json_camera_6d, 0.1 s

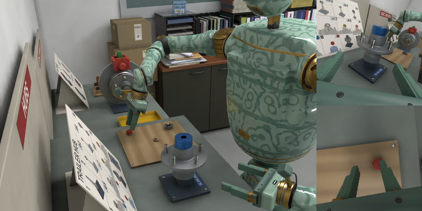R -114 80 1289, -26 92 28, -41 -37 83, 39. L 208 193 846, -79 -19 58, 61 -35 71, 95. Base. Camera 664, -4 -91 -42
{"right": {"position": [-0.114, 0.080, 1.289], "rotation": [-0.874, -0.106, -0.474, -0.408, -0.371, 0.834], "gripper": 0.039}, "left": {"position": [0.208, 0.193, 0.846], "rotation": [-0.070, -0.916, -0.396, 0.605, -0.355, 0.713], "gripper": 0.095}, "base": [0.000, 0.000, 0.000]}

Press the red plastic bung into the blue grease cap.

{"right": {"position": [-0.124, 0.081, 1.306], "rotation": [-0.839, -0.096, -0.536, -0.473, -0.358, 0.805], "gripper": 0.039}, "left": {"position": [0.208, 0.194, 0.846], "rotation": [-0.070, -0.915, -0.397, 0.605, -0.355, 0.713], "gripper": 0.095}, "base": [0.000, 0.000, 0.000]}
